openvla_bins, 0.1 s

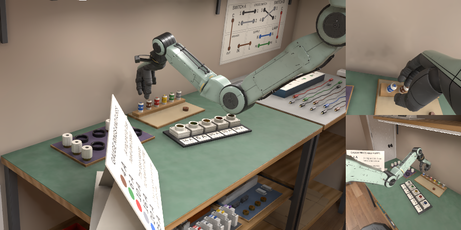R -113 -90 1783, -8 92 38, -38 -38 85, 28, tips 20 33 148, 31 80 150, 8 80 150, -13 49 79. Base. Camera 723, 8 -92 -38

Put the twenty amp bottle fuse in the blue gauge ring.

126 128 130 128 128 128 63 128 128 128 128 128 128 128 128 128 128 128 128 128 128 128
